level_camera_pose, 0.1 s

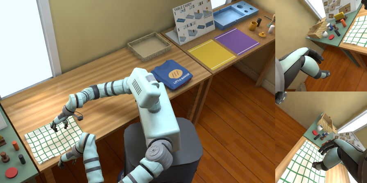R -341 1328 938, -4 100 -1, -92 -4 -40, 35, tips 13 15 105, 18 63 105, 3 63 105. L -267 1328 726, -3 100 -2, 94 4 33, 35, tips 13 -15 105, 18 -63 105, 3 -63 105. Base. Camera 1491, 4 73 68, 100 -6 0
R415832485496600499408496460035t500500500i500500500m500500500 L433832432497600498594504533035t500500500i500500500m500500500 B500500500

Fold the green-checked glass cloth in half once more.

R414832485496600499408496460034t500501500m500501500 L433832432497600499594504533035t500498500
